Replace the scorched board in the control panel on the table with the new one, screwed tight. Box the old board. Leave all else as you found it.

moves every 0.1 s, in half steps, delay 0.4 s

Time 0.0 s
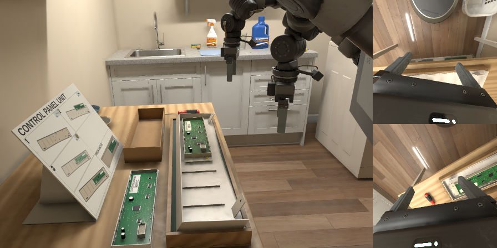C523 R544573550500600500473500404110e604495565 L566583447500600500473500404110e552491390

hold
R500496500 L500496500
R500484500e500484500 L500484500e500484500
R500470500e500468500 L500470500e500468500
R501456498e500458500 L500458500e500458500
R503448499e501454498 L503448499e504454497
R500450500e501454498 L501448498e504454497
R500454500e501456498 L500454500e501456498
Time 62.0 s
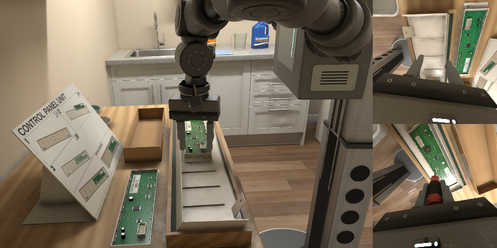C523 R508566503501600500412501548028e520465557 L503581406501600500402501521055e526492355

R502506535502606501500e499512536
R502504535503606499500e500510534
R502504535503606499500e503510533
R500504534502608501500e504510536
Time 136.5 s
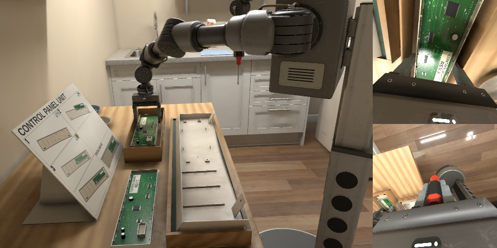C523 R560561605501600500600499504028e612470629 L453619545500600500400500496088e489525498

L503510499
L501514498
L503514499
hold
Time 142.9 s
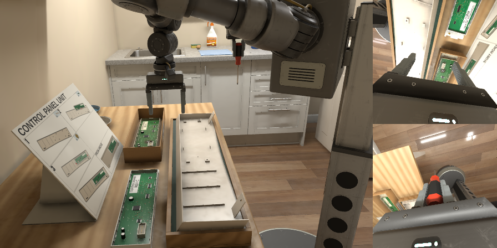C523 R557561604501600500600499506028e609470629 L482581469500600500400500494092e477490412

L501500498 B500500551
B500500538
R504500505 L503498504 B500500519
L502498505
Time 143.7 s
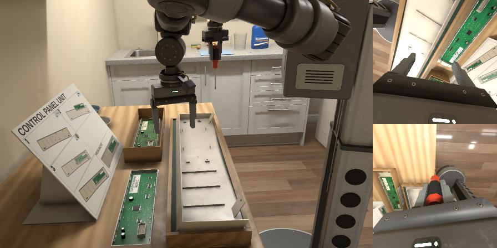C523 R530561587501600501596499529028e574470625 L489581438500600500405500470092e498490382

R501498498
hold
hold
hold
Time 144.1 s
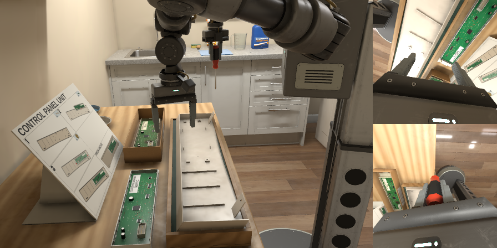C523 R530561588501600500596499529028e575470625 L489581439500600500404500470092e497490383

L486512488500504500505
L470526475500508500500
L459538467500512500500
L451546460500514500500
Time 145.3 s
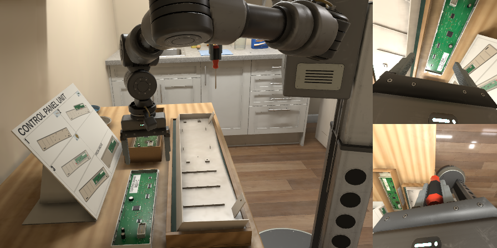C523 R531561588501600500596499529028e575470625 L469600422500600500400500490097e497502376

L502522501
hold
hold
hold
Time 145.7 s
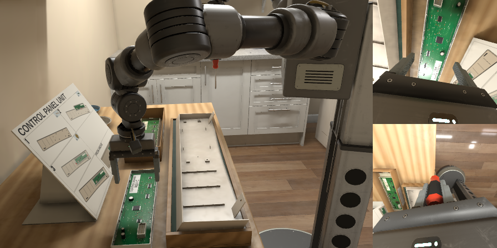C523 R530561588501600500596499529028e575470625 L463611418500600500400500496097e496510377

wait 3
L498500499
hold
L499500502
hold
hold
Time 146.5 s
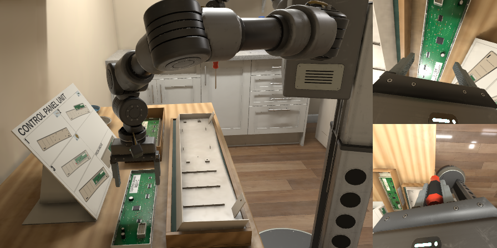C523 R531561588501600500596499529028e575470625 L463613418500600500400500496097e496512377

L503518499500502500500
L503538499
L501546498
L500546500
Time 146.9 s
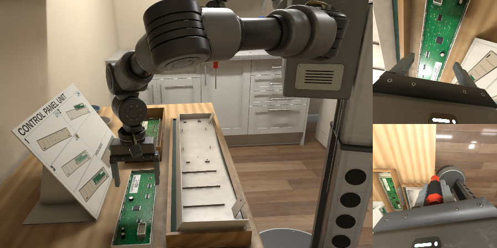C523 R531561588501600500596499529028e575470625 L463613418500600500400500496097e495512377

L500540500
L500530500e503530499
L500516500
L501506498
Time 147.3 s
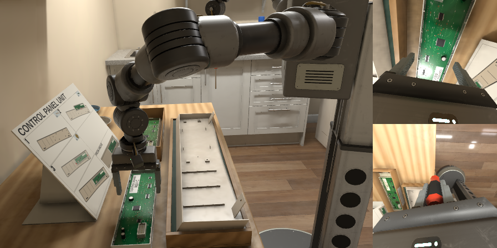C523 R531561588501600500596499529028e575470625 L463622418500600500400500496097e494518379

hold
hold
L502500501500500500460
L500500500500500500460
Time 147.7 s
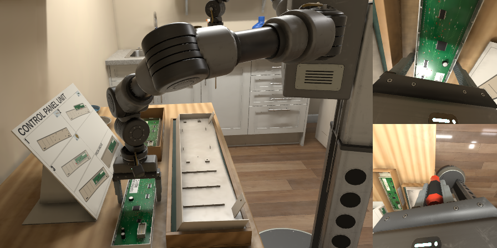C523 R531561588501600500596499529028e575470625 L463627418500600500400500496097e494522379

L500500500500500500460
L500498500500500500460
L500498500500500500490
L500498500500500500490
L500498500500500500490
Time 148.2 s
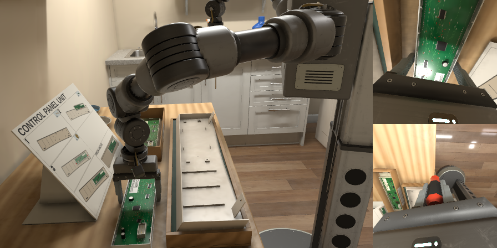C523 R531561588501600500596499529028e575470625 L463627418500600500400500496090e494522379

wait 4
L502474501
L502446501
L500422500
L503412504
L510414519
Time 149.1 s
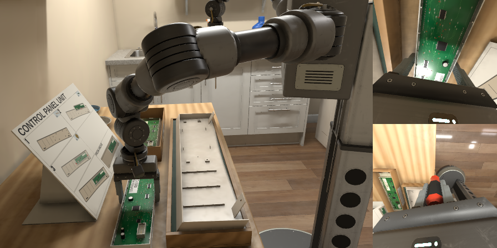C523 R531561588501600500596499529028e575470625 L463627418500600500400500496089e494522379

L520428540e497456510
L532458567e484472530
L542484586e474488549
L547498595e469498558
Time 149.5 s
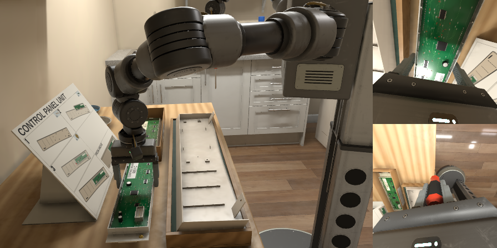C523 R531561588501600500596499529028e575470625 L463609419500600500400500496089e497512376

L547500595e469498567
L548498593e470498573
L548498593e472500578
L548496593e475500582
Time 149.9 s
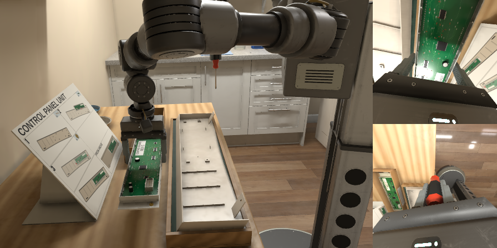C523 R531561588501600500596499529028e575470625 L471602434500600500400500496089e491508385

L546498593e479500591
L548498593e482500593
L548498593501502498500e488498595
L548498593e495482606
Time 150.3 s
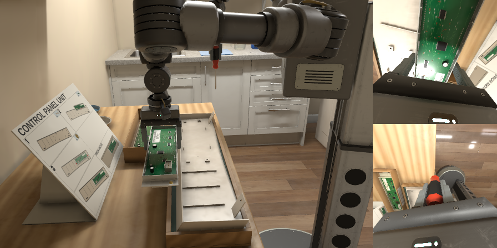C523 R531561588501600500596499529028e575470625 L480602455500600500400500496089e485508403

L546498593e503478606
L546496593
L547496591
L541500581
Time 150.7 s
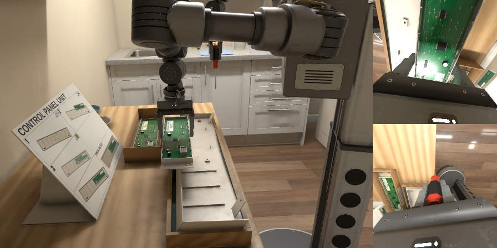C523 R530561588501600500596499529028e574469625 L491602476501600500400501497089e482507425

L535508566
L521520541
L508530515
L502522501
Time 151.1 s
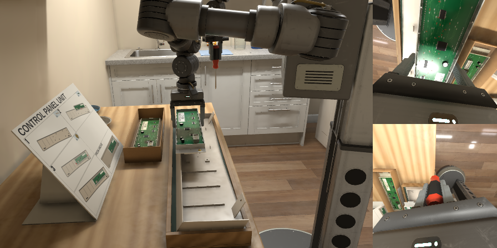C523 R531561588501600500596499529028e575470625 L499602494501600500400501497089e483506441

L499506497
hold
hold
hold
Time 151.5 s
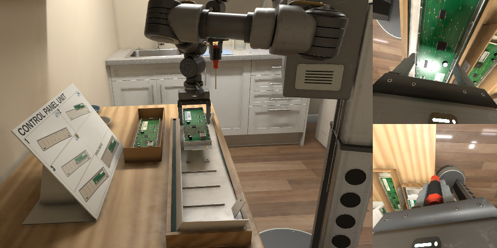C523 R531561588501600500596499529028e575470625 L504606504501600500400501497089e485511452

hold
hold
hold
L500502500
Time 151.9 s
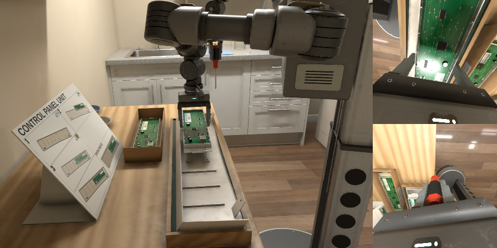C523 R531561588501600500596499529028e575470625 L504607503501600500400501497089e485512452

L500508500498498499500
L501510498
L501510498
L500510500
L500510500e502504505
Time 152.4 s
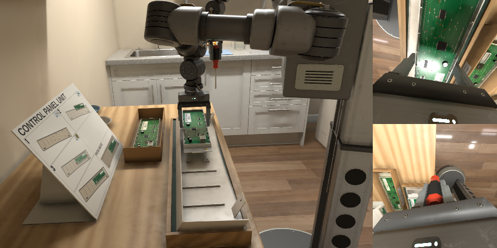C523 R531561588501600500596499529028e575470625 L504608503501600500400501497089e485513452

L501508498e501504503
L501508498e501502503
L500510500
L500510500
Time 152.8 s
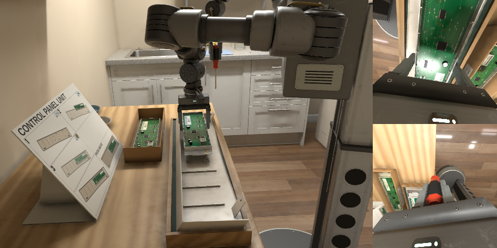C523 R530561588501600500596499529028e575470625 L504611503501600500400501496089e485514452

L501510498
L500508500
L502508501
L501496498
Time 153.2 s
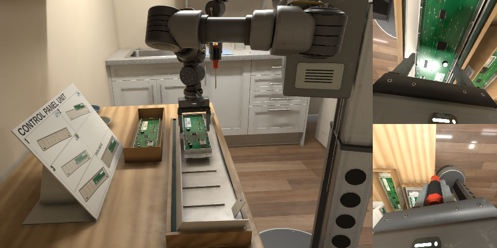C523 R531561588501600500596499529028e574470625 L504613503501600500400501496089e485516453

hold
L500496500
hold
hold
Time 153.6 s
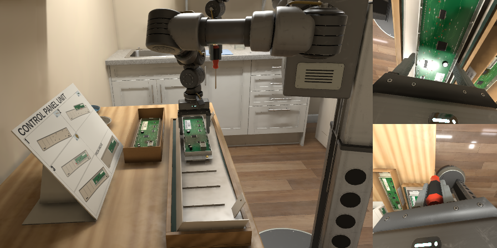C523 R531561588501600500596499529028e574470625 L504615503501600500400501496089e485517453

hold
L503498499
L504500500500502500500
hold
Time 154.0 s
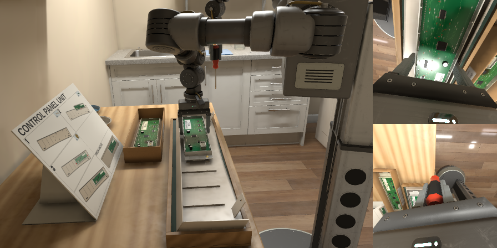C523 R531561588501600500596499529028e574470625 L504615503501600500400501496089e485517453

L500500500500500500500
hold
hold
L498498499
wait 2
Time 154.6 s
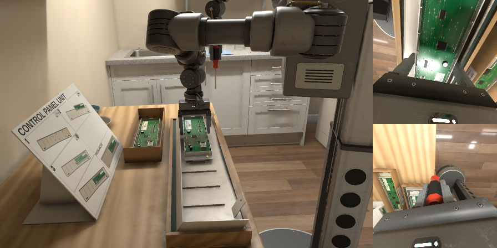C523 R531561588501600500596499529028e574470625 L504615503501600500400501497089e485517453

hold
hold
L500498500500502500500
hold
L503498499
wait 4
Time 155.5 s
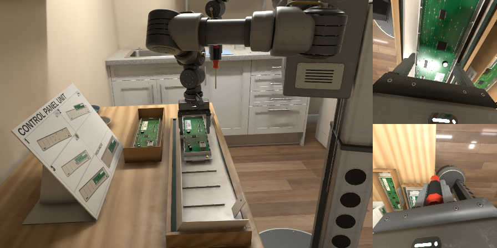C523 R531561588501600500596499529028e574470625 L504615503501600500400501497089e485517453

hold
L500498500
hold
L500502500
L501506498
L501510498
L500508500
L500498500
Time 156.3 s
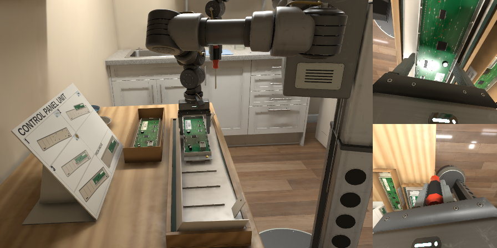C523 R531561588501600500596499529028e574470625 L504615503501600500400501497089e485517453

hold
hold
hold
hold
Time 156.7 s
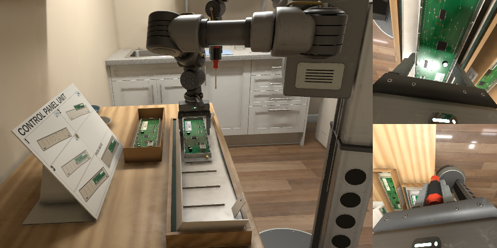C523 R531561588501600500596499529028e574470625 L504616503501600500400501497089e485518453

hold
L502498501498500499510
L503500499498498499500
hold
L500500500
hold
L502496501500500500491
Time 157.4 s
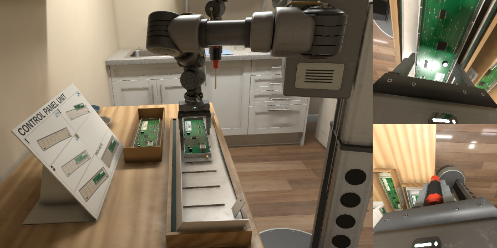C523 R531561588501600500596499529028e574470625 L504616503501600500400501497090e485518453

L502472501
L501444498
L499420493
R501498498500496500500 L498410483
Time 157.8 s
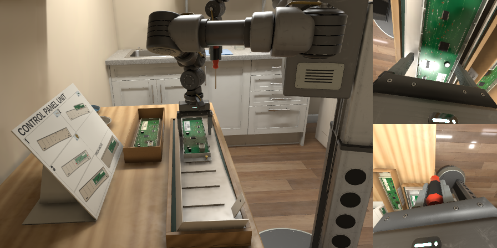C523 R531561588501600500596499529028e574470625 L504616503501600499400501496100e485518454

R497500489500476500500 L487424448e497426446
R492500482500452500500 L477446411e496422414
R487500473500430500500 L470460386e496442389
R484500466500416500500 L471468380
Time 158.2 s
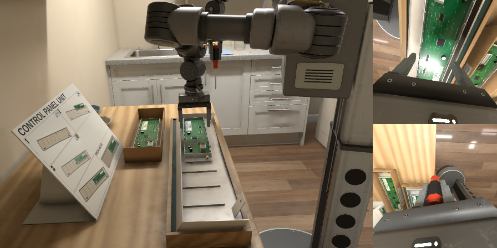C523 R531561588501600500596499529028e574470625 L504606503501600499400501496091e485510452

R484502462500404500500 L472472378
R484502462498396499500e468492474 L472474383
R483504464498392499500e469490472 L473472386
R481502463497390501500e469492472 L473474388
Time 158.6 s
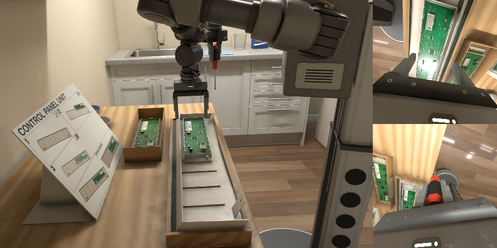C523 R529561584501600501575499566028e570468621 L499591483501600500400501496091e484494427

R482502461497392501500e471492473 L476478401
R482502461498392499500e470494471 L479480416
R483504464498390499500e471494469 L484484437
R483504464497390501500 L488488455
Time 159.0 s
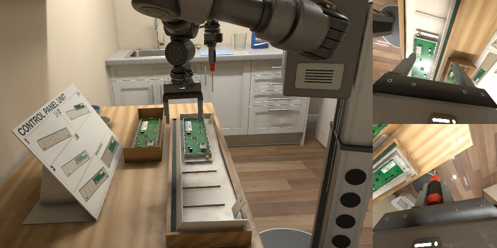C523 R525562576501600501506499600028e563467615 L493585457501600500400501496091e490491399

R483502464497392501500 L494494477
R483502464498392499500 L499498493
R482504461500390500500e471492462
R482504461499392502500e474490459
